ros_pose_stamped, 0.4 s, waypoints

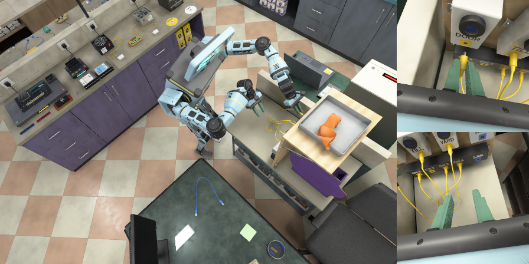R 534 -40 353, 64 -19 -75, -30 -96 -1, 34. L 734 120 270, 65 -19 -74, -29 -96 -1, 11. Base. Camera 764 -819 1677, -34 33 -88, 85 50 -14
right_pose: {position: {x: 0.5335, y: -0.0397, z: 0.3533}, orientation: {x: 0.924, y: -0.142, z: 0.352, w: 0.048}}
right_gripper: {position: 0.0338}
left_pose: {position: {x: 0.7340, y: 0.1199, z: 0.2700}, orientation: {x: 0.922, y: -0.138, z: 0.358, w: 0.049}}
left_gripper: {position: 0.0114}
base: {forward: 0.0000, left: 0.0000, turn_left: 0.000}

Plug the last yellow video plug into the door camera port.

right_pose: {position: {x: 0.5338, y: -0.0398, z: 0.3528}, orientation: {x: 0.924, y: -0.141, z: 0.351, w: 0.048}}
left_pose: {position: {x: 0.7470, y: 0.1184, z: 0.2699}, orientation: {x: 0.921, y: -0.142, z: 0.358, w: 0.050}}
left_gripper: {position: 0.0003}
base: {forward: 0.0000, left: 0.0004, turn_left: 0.001}
